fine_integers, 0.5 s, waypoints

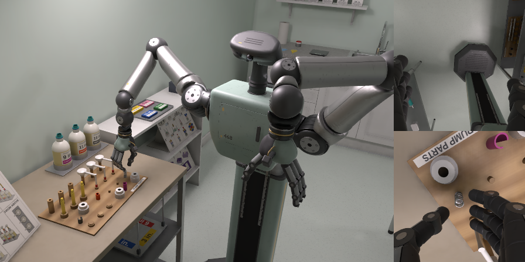R 193 -537 76, 4 -1 -100, 98 -19 4, 26, tips 0 -23 145, 23 21 147, 0 21 147, -23 21 147. L 425 234 420, 0 0 -100, 0 -100 0, 126, tips 0 76 145, 23 -74 147, 0 -74 147, -23 -74 147. Base. Camera 1174 481 940, -75 -49 -44, -56 82 5
19349,-53738,7643,23915,19820,389,2638,0,-2276,14508,2303,2102,14683,0,2132,14682,-2303,2102,14683,42455,23373,42037,31416,18,-32,12610,0,7574,14486,2303,-7404,14655,0,-7404,14655,-2303,-7405,14655,0,0,0

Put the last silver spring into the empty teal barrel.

19360,-53619,5191,23929,19842,440,2102,0,-1926,14508,2303,1702,14683,0,1732,14682,-2303,1703,14683,42455,23342,42047,31411,17,-23,12610,0,7574,14486,2303,-7404,14655,0,-7404,14655,-2303,-7404,14655,-8,0,1
